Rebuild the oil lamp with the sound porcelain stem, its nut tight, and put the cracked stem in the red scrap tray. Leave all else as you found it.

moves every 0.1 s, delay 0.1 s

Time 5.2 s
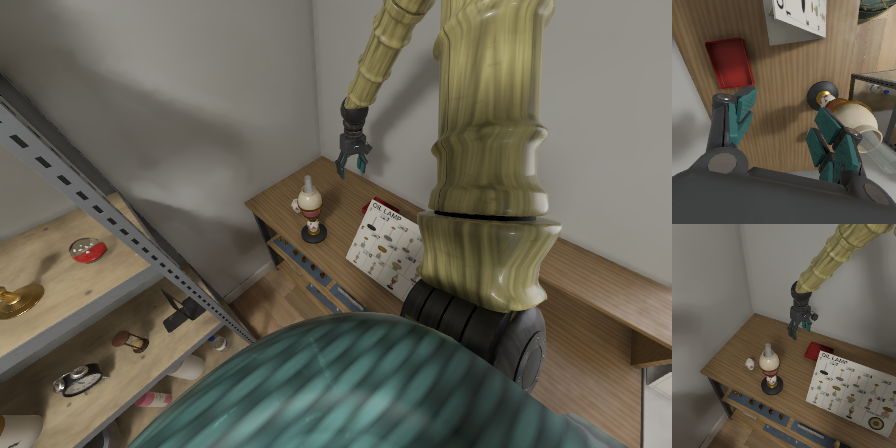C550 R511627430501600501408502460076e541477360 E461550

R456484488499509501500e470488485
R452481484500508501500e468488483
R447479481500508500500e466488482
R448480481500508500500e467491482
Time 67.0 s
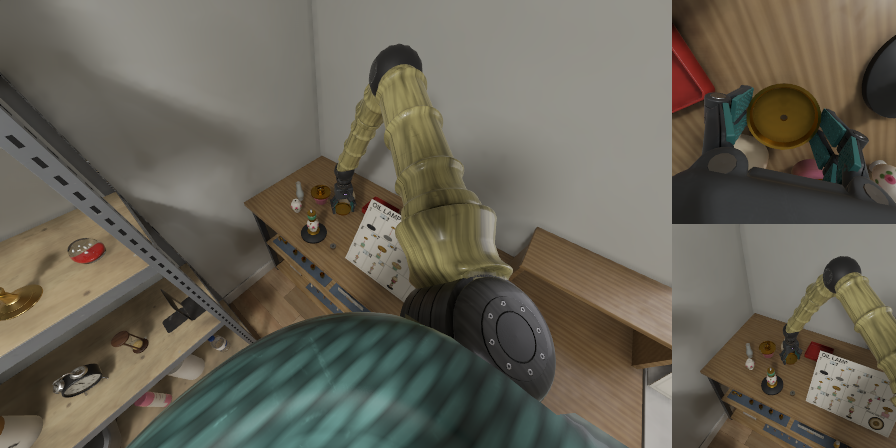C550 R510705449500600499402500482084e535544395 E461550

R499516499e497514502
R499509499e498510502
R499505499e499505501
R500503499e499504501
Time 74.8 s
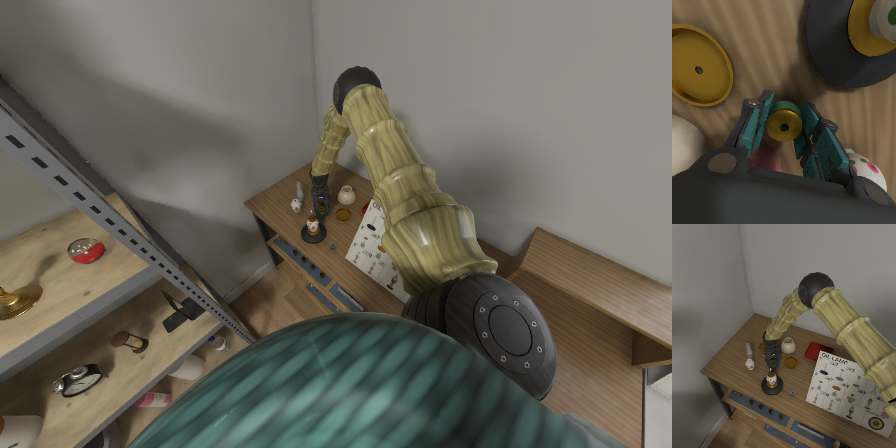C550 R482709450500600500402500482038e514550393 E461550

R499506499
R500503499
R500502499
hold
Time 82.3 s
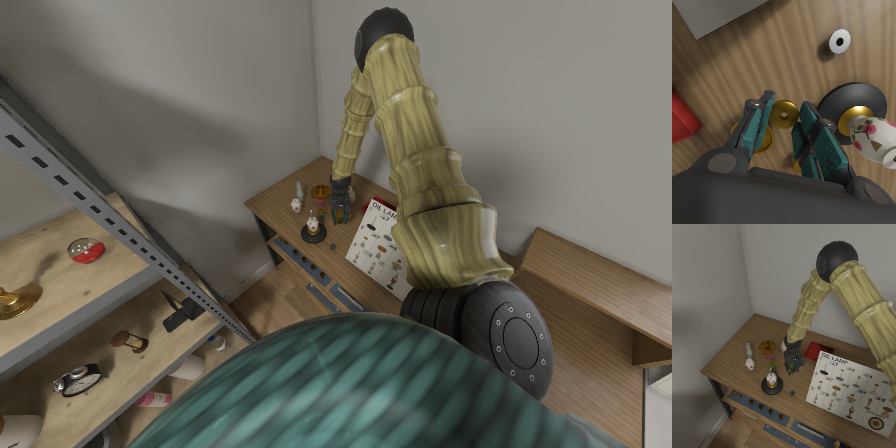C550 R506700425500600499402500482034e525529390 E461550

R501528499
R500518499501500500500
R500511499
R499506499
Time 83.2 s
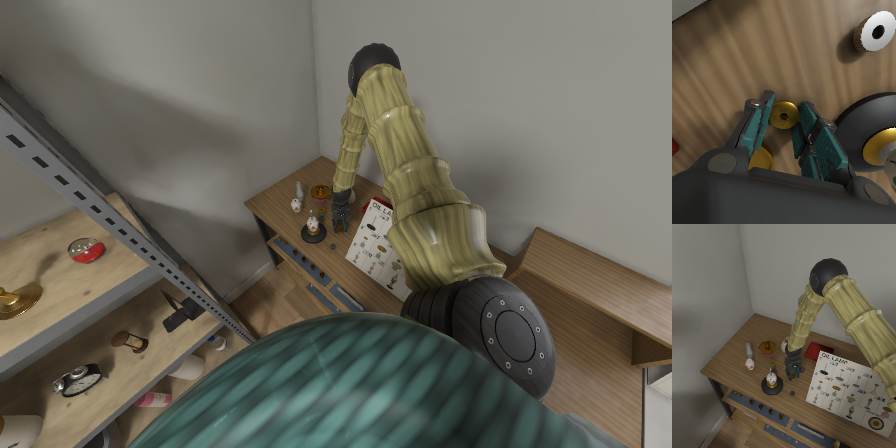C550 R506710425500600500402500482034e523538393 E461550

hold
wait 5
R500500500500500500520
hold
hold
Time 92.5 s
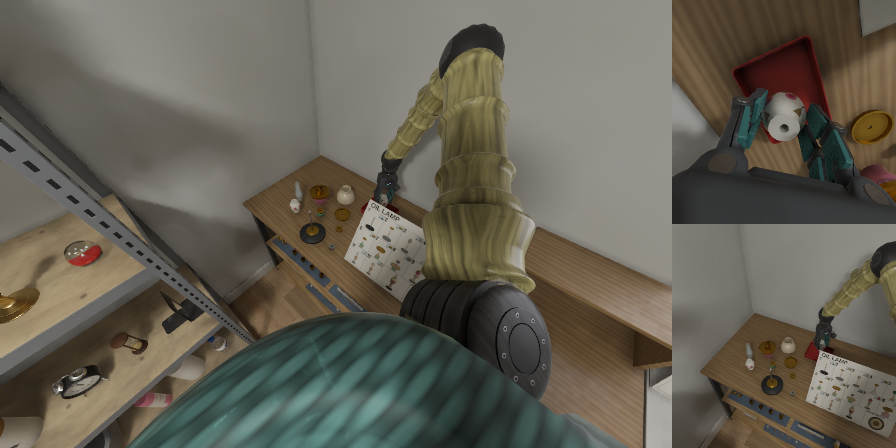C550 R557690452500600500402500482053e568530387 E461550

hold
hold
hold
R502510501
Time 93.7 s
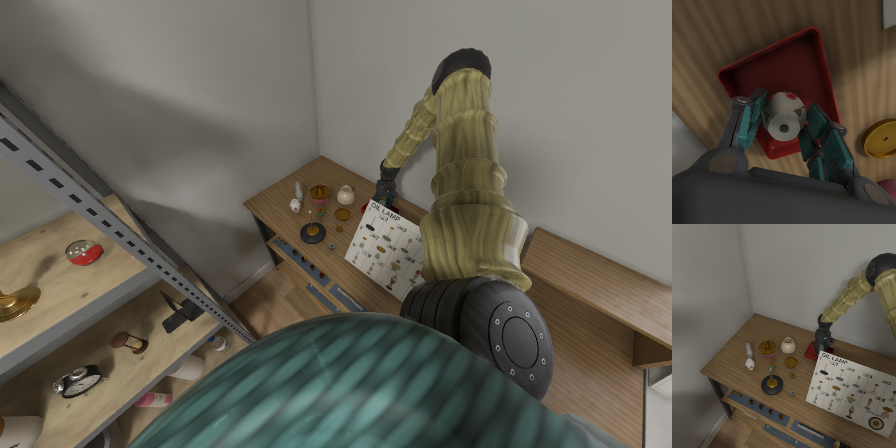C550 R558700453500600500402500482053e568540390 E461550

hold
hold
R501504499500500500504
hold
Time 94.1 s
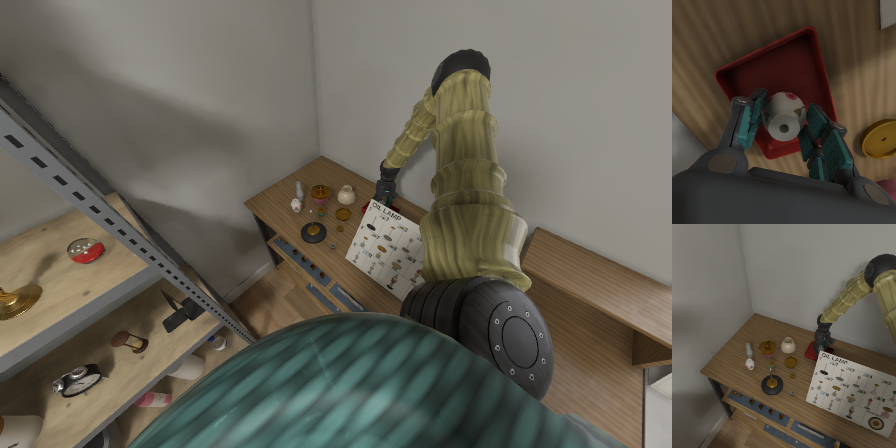C550 R560700455500600500402500482053e571541392 E461550

R501501501
R501501501
hold
hold
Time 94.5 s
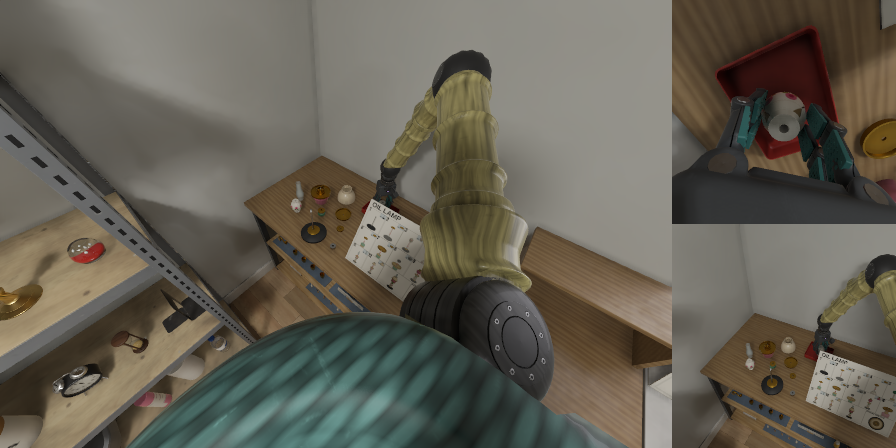C550 R559700454500600500402500482053e571541392 E461550

R500499500
hold
hold
R499499499
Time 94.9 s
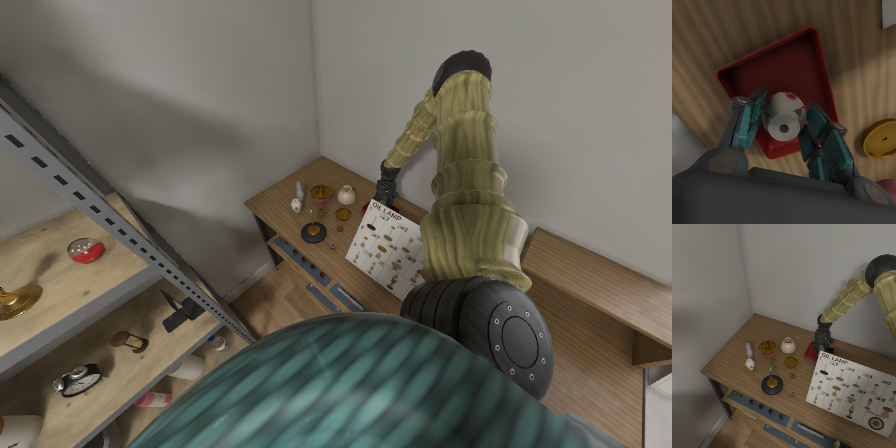C550 R559700454500600500402500482053e571540391 E461550

R499498499
hold
hold
hold
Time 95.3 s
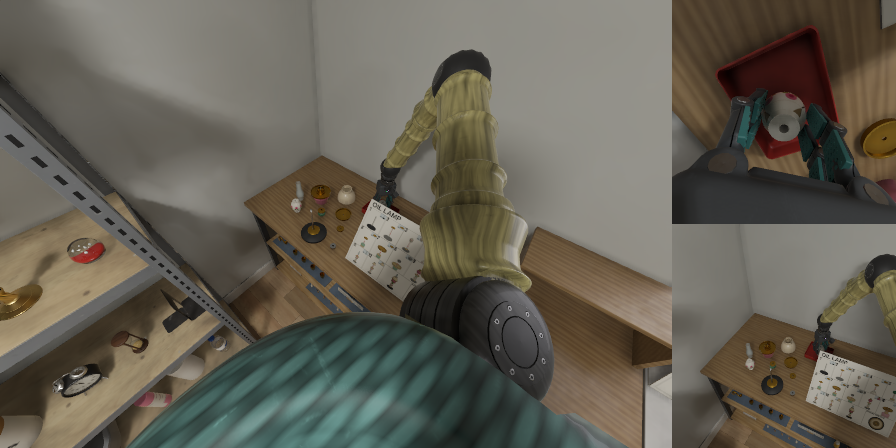C550 R559700455500600500402500482053e571540391 E461550

hold
R500499499500500500521
hold
hold
hold
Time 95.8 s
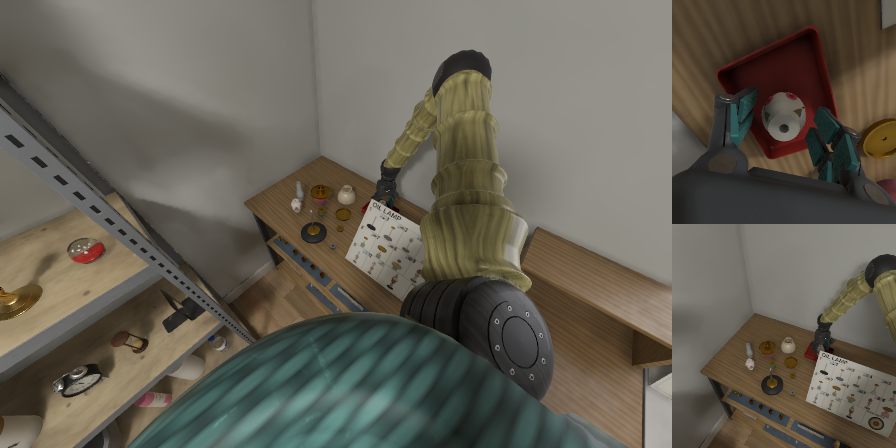C550 R560700455500600500402500482074e571540392 E461550

R499496499
R500488499
R497476499
R492462499
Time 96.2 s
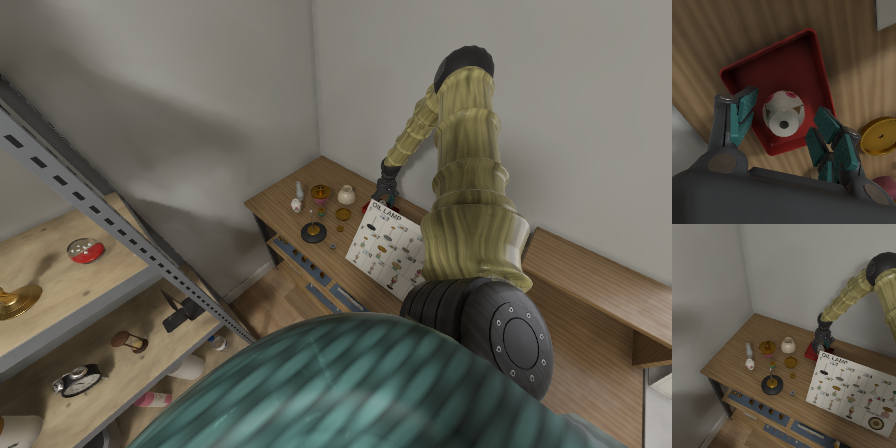C550 R559695454500600500402500482074e571536390 E461550

R482457499
R468460500
R456468501
R448476501
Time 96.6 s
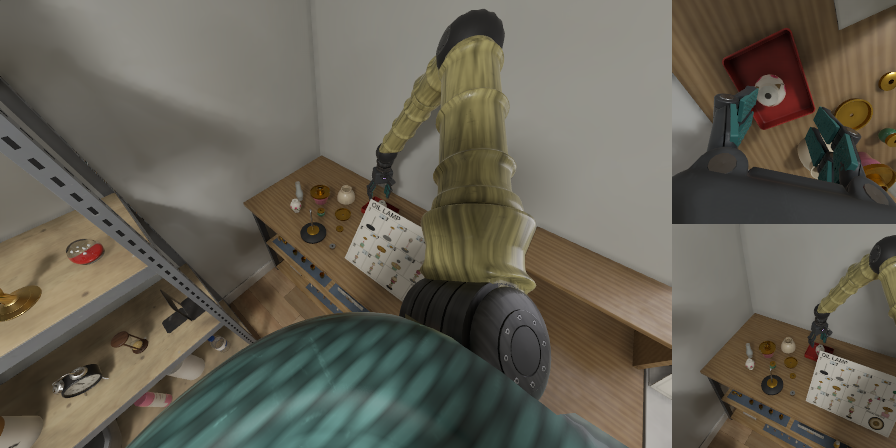C550 R543678454500600500402500483074e562522386 E461550

R447484501
R446489501
R446493502e470502503
R447497503
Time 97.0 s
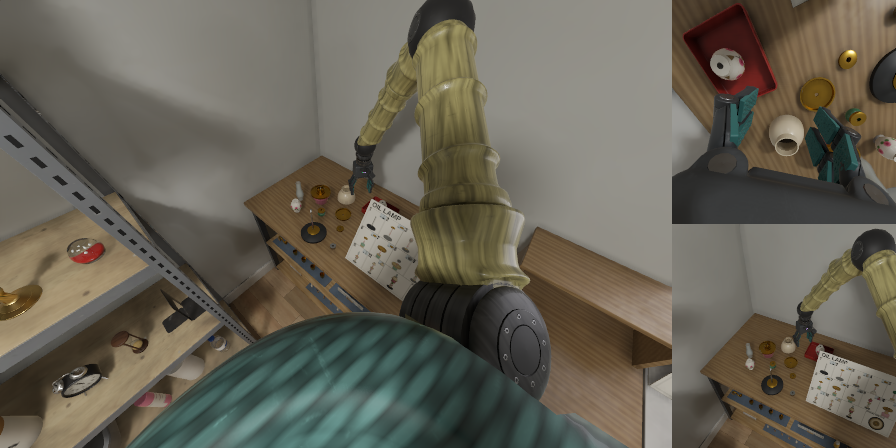C550 R525673456500600500402501482074e548519388 E461550

R448500504
R448502503
R445501502
R444501500
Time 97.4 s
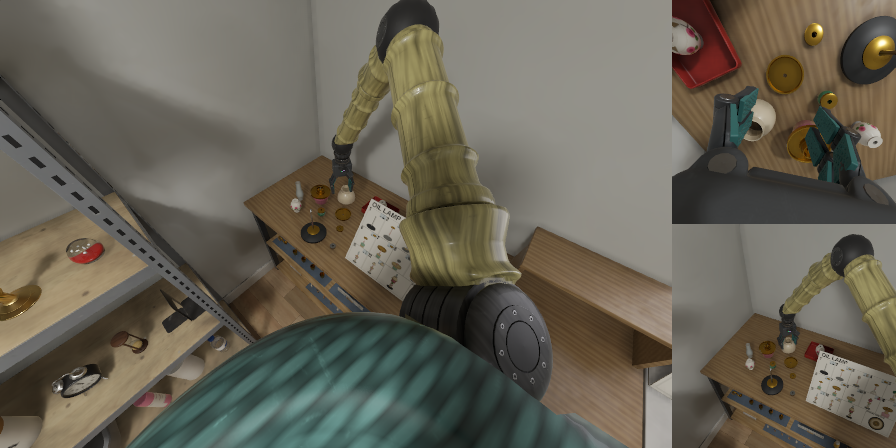C550 R501674456500600500402500483074e531522388 E461550

R445503501
R447506502
R447509502
R448510502
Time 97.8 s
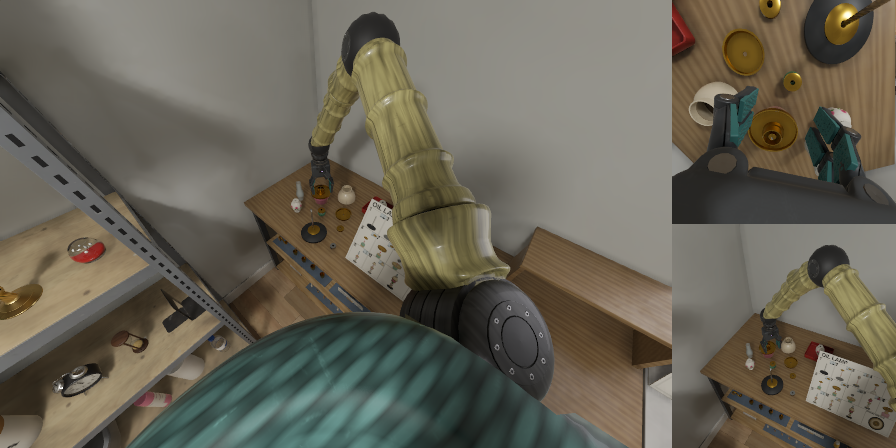C550 R478677457500600500402500483074e515528388 E461550

R447511502
R448512502
R454515502
R464518501
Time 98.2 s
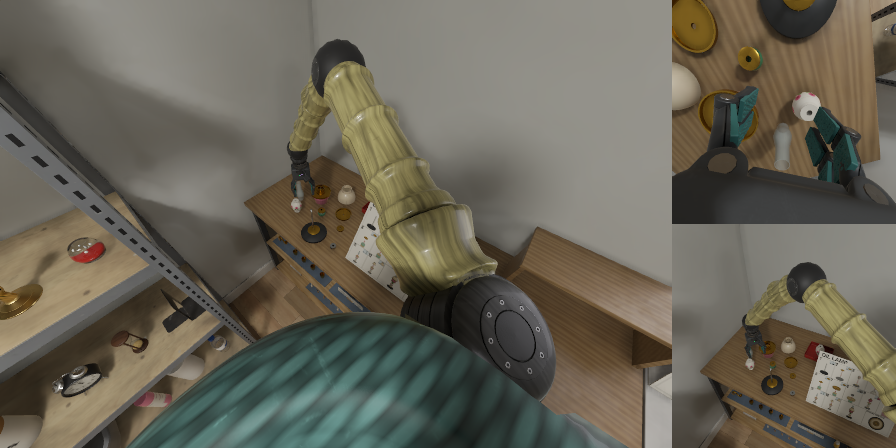C550 R456682458501600500402501482074e500538387 E461550

R477518501
R491516500e497517503
R498511499e502510503
R501505499
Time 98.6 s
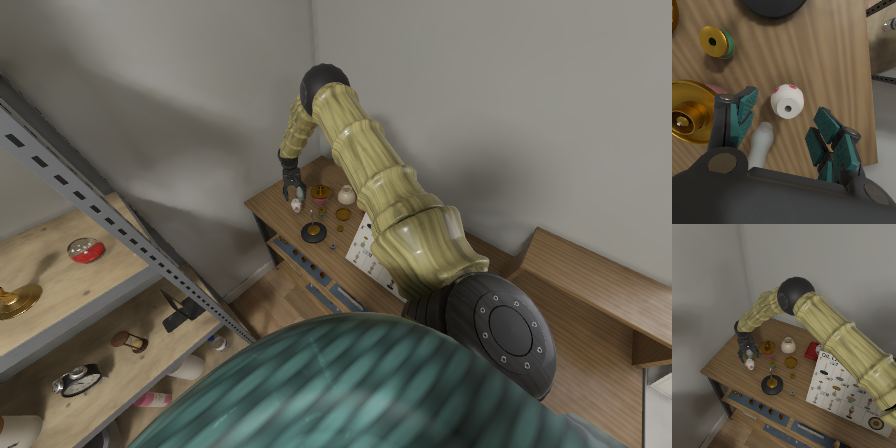C550 R450690458500600500402500482074e496546387 E461550

hold
hold
hold
hold
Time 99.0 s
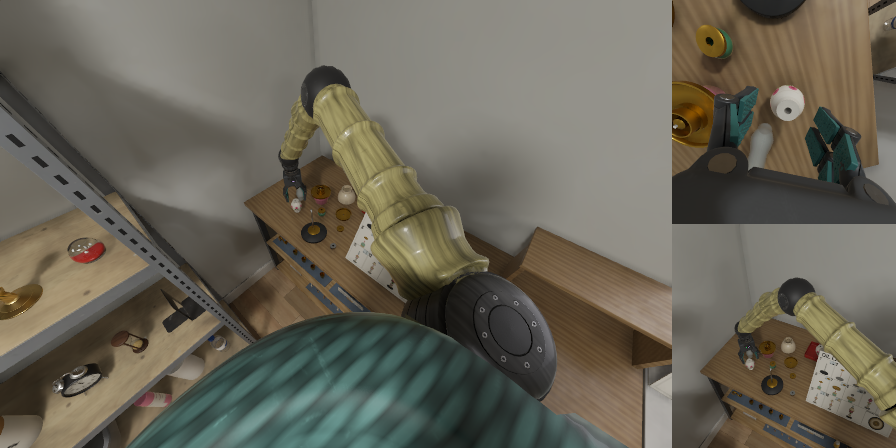C550 R450690458500600500402500482074e496546388 E461550

R501500501
R502500501
R502500500
hold
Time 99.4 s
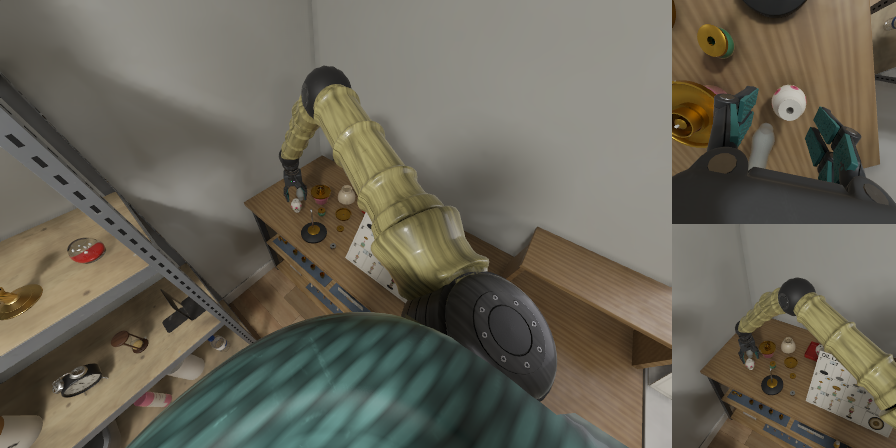C550 R450690458500600500402500482074e496547388 E461550

hold
R499501500
R496508498
R494515496
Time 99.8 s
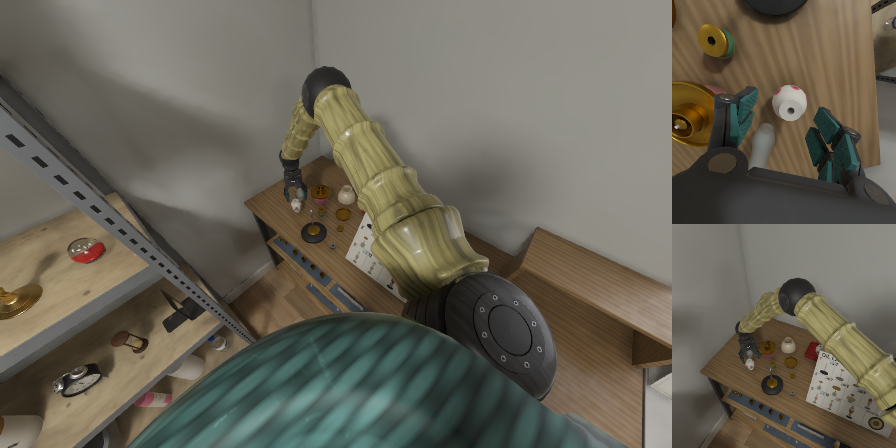C550 R450691458500600500402500482074e496548388 E461550

R495519497
R497519499
R499515500
R500510500
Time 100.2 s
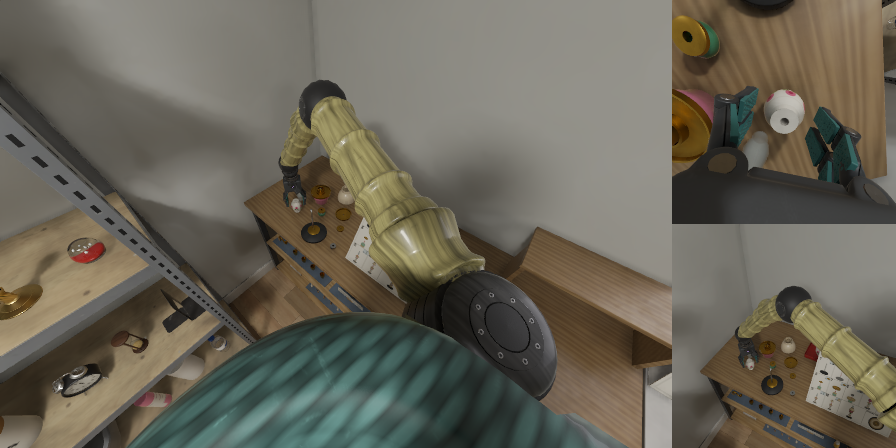C550 R448700458500600500402500482074e494555388 E461550

R500505500
R500503498
R500501499
hold
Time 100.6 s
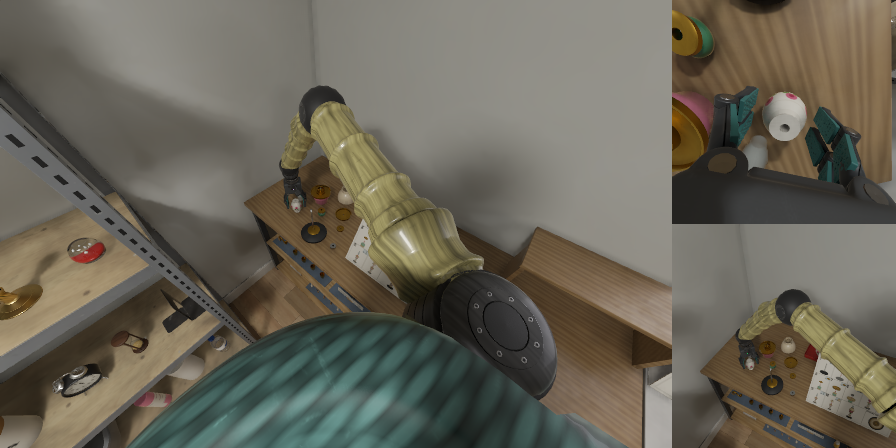C550 R448701458500600500402500482074e494556388 E461550

R500499500500500500474
hold
hold
hold
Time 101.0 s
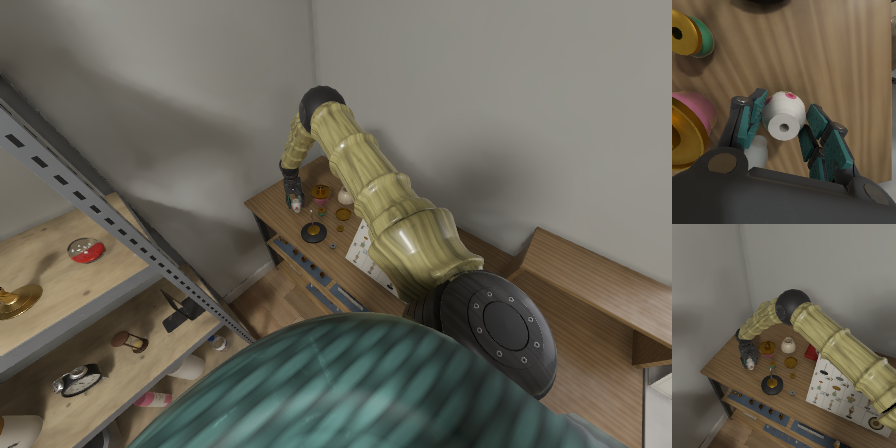C550 R448701458500600500402500482053e494556388 E461550

hold
R500500499500500500492
hold
hold
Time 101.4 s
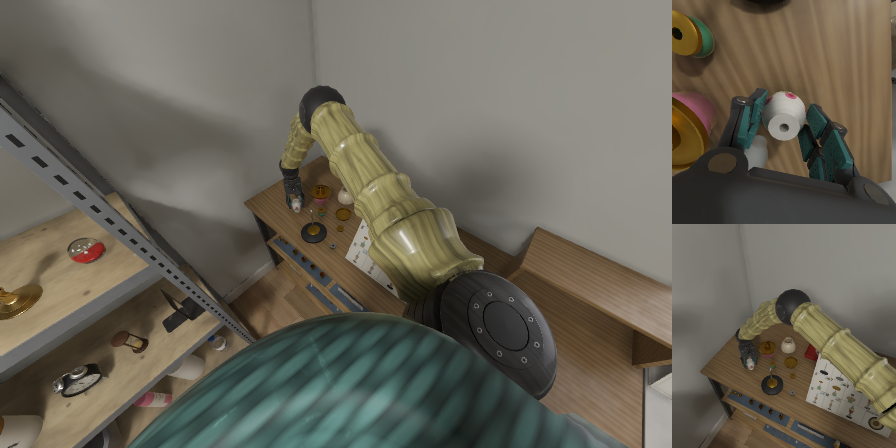C550 R448701458500600500402500482053e494556388 E461550

R500489499
R501477498
R503462494
R507453487
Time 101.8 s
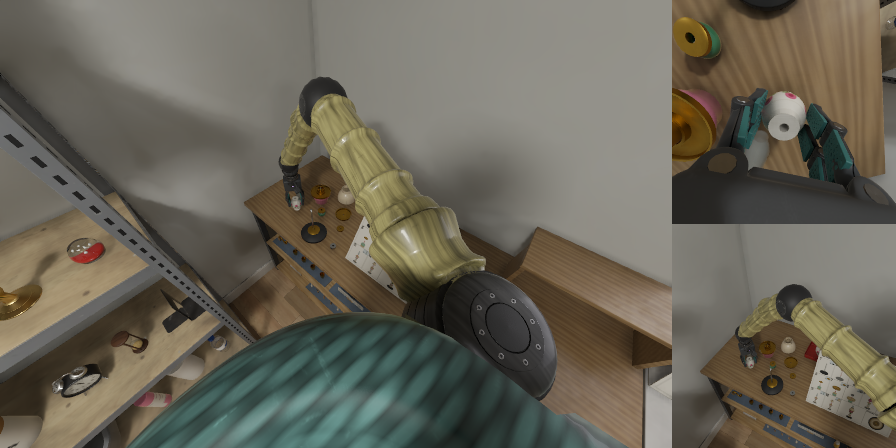C550 R450690456500600500402500482053e495547387 E461550

R512450481
R515454476
R518457472
R519460469
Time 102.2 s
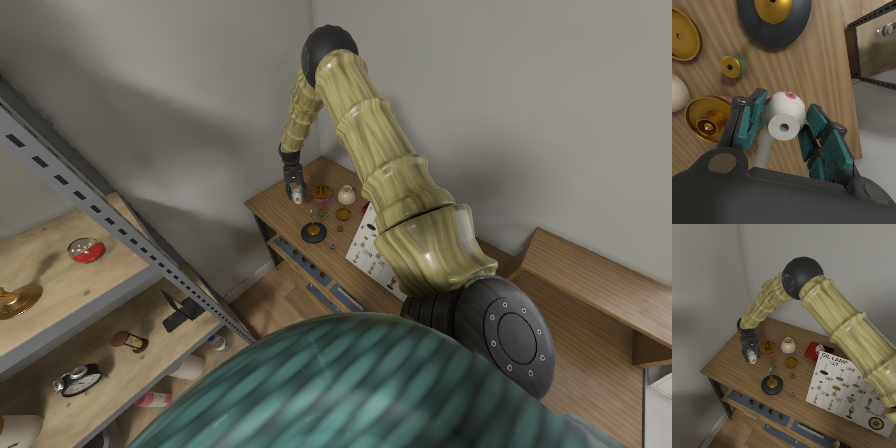C550 R456673447499600501402500482053e500524382 E461550

R520463466
R521465464e518455483
R523468463
R524472462
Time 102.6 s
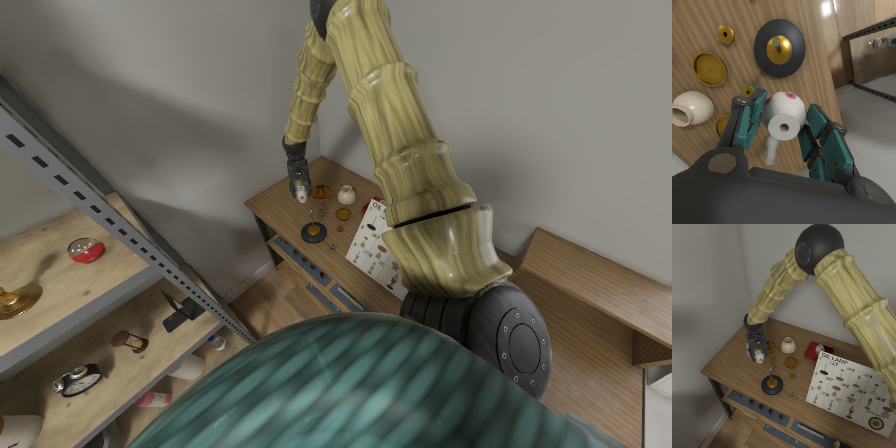C550 R465658432499600501402500483053e508503375 E461550

R523480464
R519489469
R512502480
R506512491
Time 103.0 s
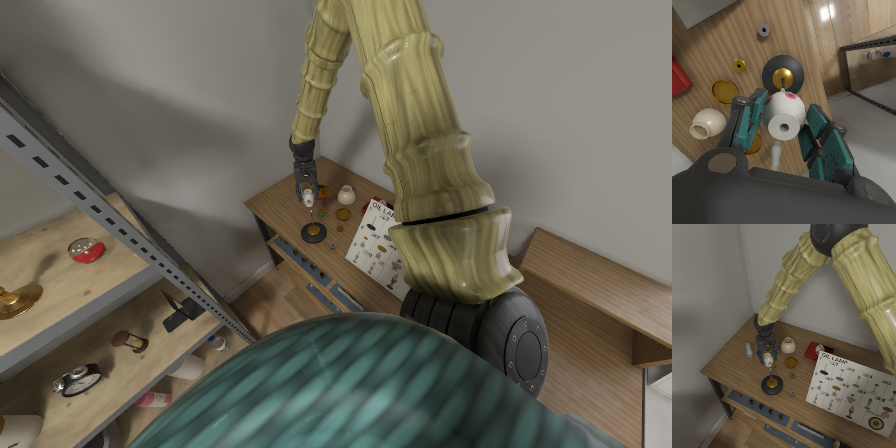C550 R473653420500600501402500483053e511494369 E461550

R501513498
R500509500
R500503499
hold
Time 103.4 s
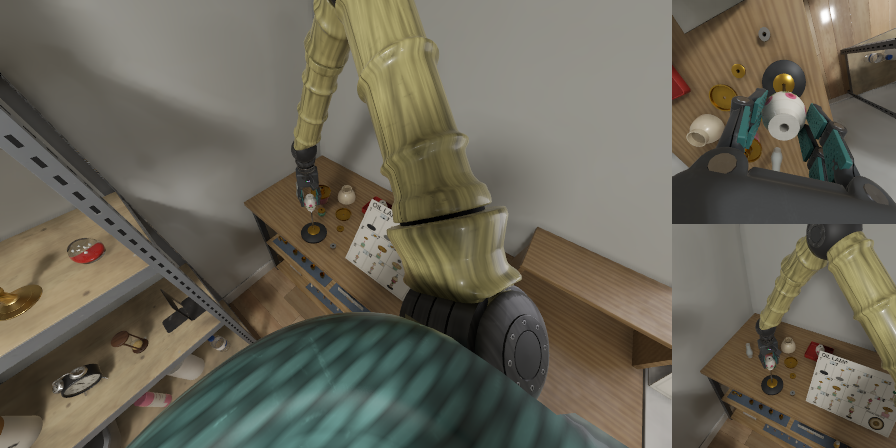C550 R474658419500600500402500483053e510496370 E461550

hold
hold
hold
hold
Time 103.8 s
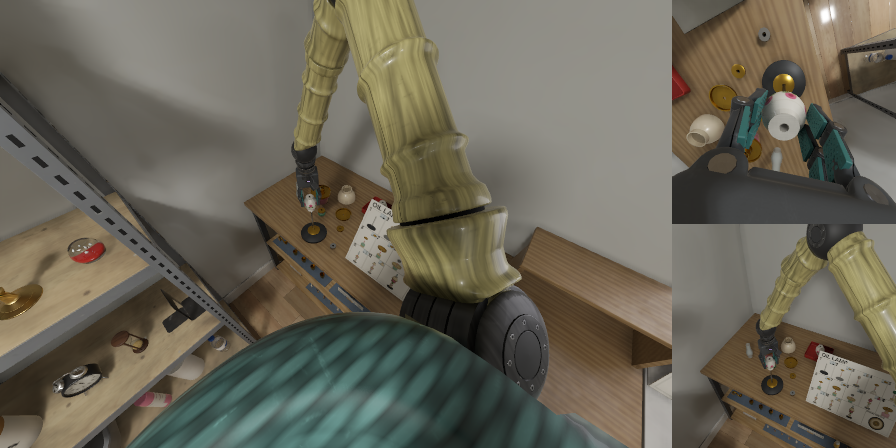C550 R474658419500600500402500483053e510496370 E461550

R500500499
R499501499
R499503500
R500504500
R500504500
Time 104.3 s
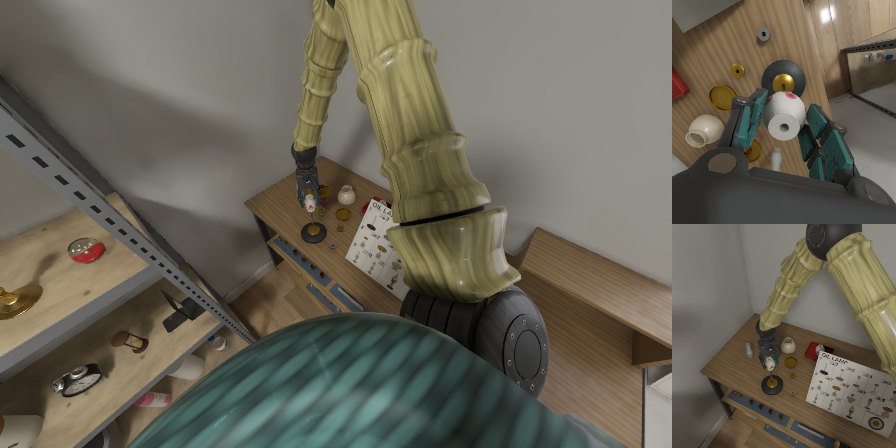C550 R474659419500600500402500483053e509497371 E461550

R500504499
R500503499
R500502499
hold
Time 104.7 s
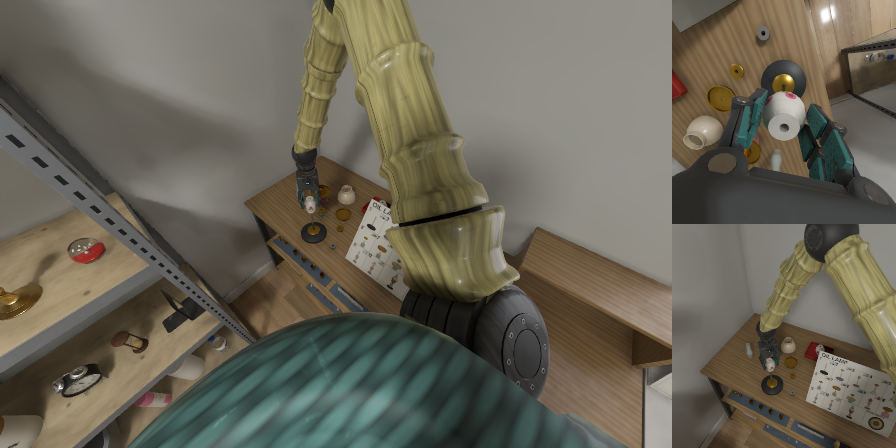C550 R474661419500600500402500483053e509498372 E461550

hold
hold
R500508500
R500518500
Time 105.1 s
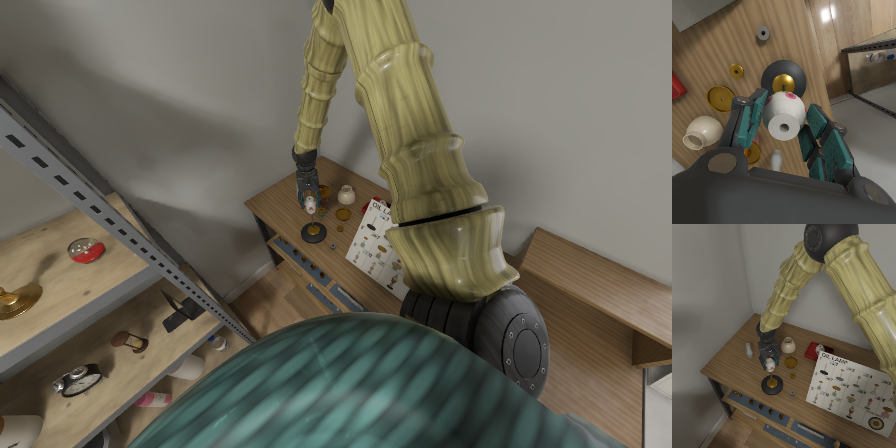C550 R474662419500600500402500482053e508499372 E461550

R500526500
R500529499
R500530499
R500529500
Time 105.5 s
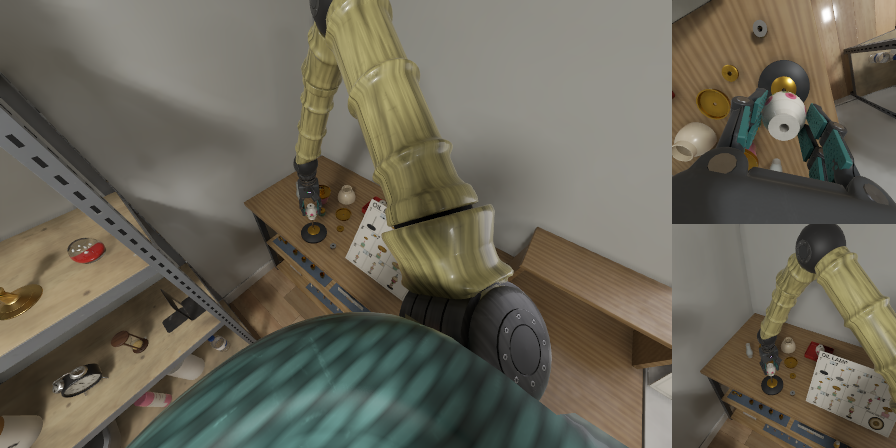C550 R474675419500600500402500482053e505509377 E461550

R500529500
R500529500
R500526500
R500521500
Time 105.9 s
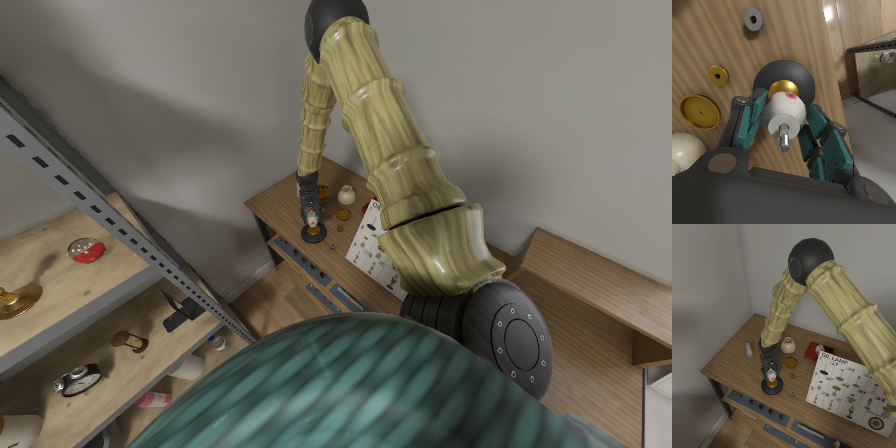C550 R474687419500600500402500482053e502519381 E461550

R500514499
R500509499
R500505500
R500503500
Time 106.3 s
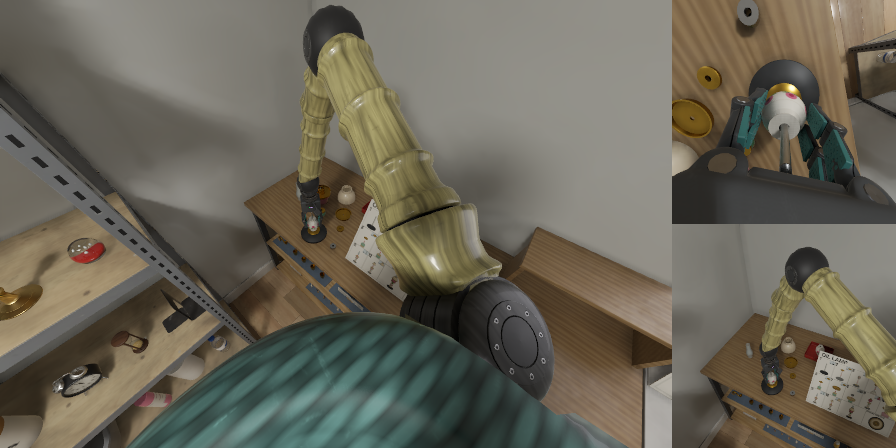C550 R474693419500600500402500482053e500523382 E461550

hold
hold
R500500500500500500521
hold
hold
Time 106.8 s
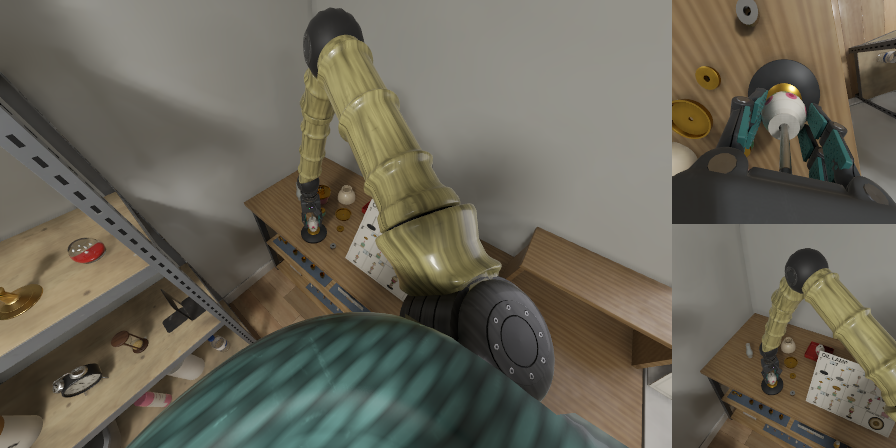C550 R474693419500600500402500483063e501524383 E461550

hold
R500498499
R499490499
R499479499
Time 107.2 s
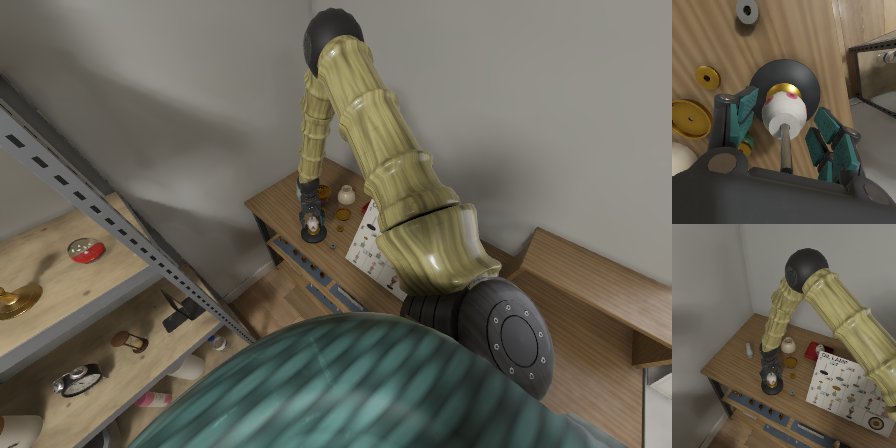C550 R474692419500600500402500482074e501522382 E461550

R500465499e510472491
R501455499e514465488
R505451500e518462486
R512454502
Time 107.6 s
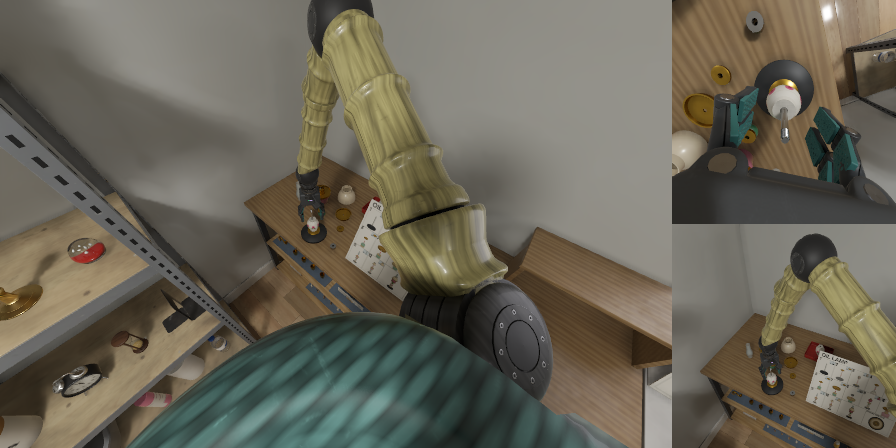C550 R474676419499600500402500483074e506508377 E461550

R522463504
R530475506499500500480
R536492507
R539507507500500499500
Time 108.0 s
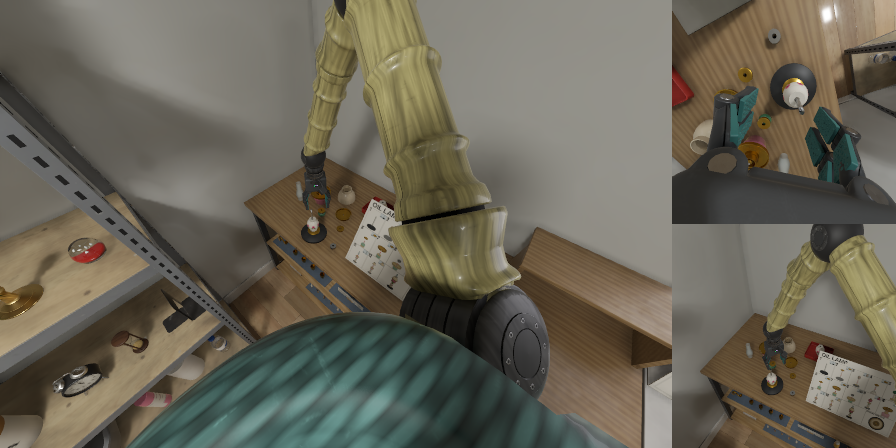C550 R485662421499600500402499483064e519499375 E461550

R538522506
R533533506
R526542504
R521546503
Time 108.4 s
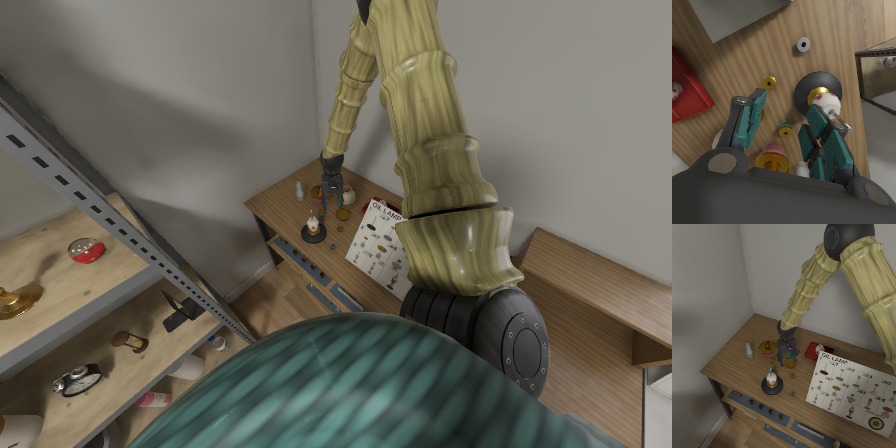C550 R501676424500600499402500483054e525508382 E461550

R514548503
R509547501
R505543500
R502537500
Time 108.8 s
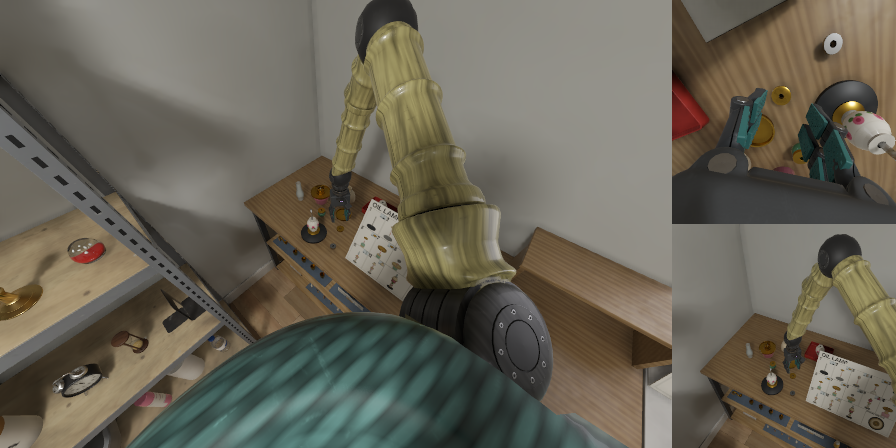C550 R506694425500600499402500482054e524525389 E461550

R501526500
R500515499
R499506499
hold
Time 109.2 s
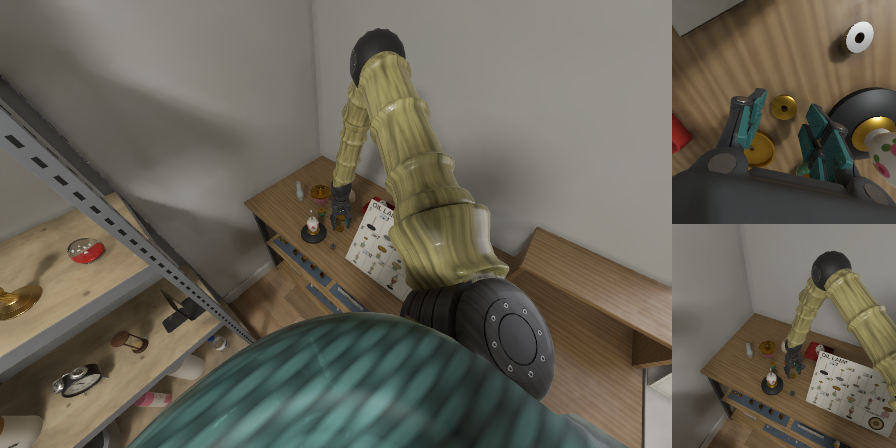C550 R506705425500600500402500483054e523533391 E461550

hold
hold
hold
hold
R499499499
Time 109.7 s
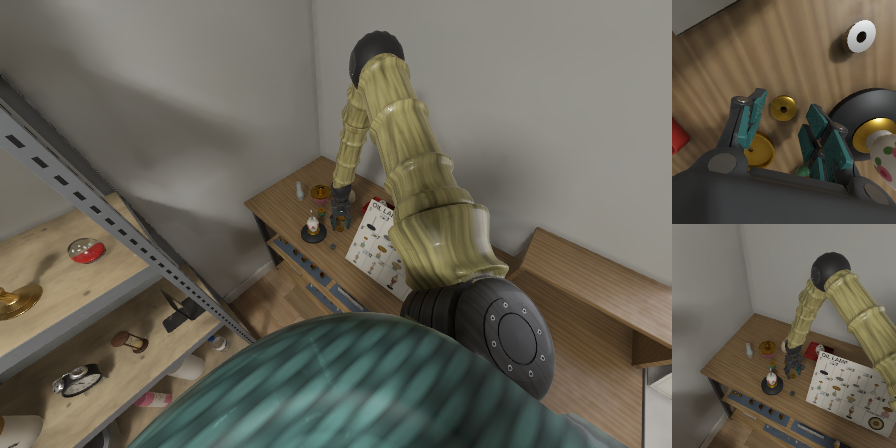C550 R506705425500600500402500483054e523533391 E461550

hold
hold
hold
R500506500
R501512500
